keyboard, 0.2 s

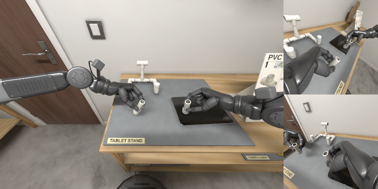R 187 304 240, -71 70 1, -10 -11 99, 14, tips 15 32 124, 23 60 125, 7 62 125, -10 43 56, -22 42 51. L -14 301 240, 59 62 -52, -58 -12 -81, 15, tips 15 -33 123, 24 -63 125, 6 -63 125, -10 -43 56, -22 -42 51. Base. Head 0 35. Camera 411, 0 70 71, 100 0 0

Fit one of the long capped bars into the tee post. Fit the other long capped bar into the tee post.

R> a1 r4 w27 i4 e4 l6 x14 thumb 0 -2 0 index 1 1 -1 L> a10 r5 w31 i3 q3 j7 x15
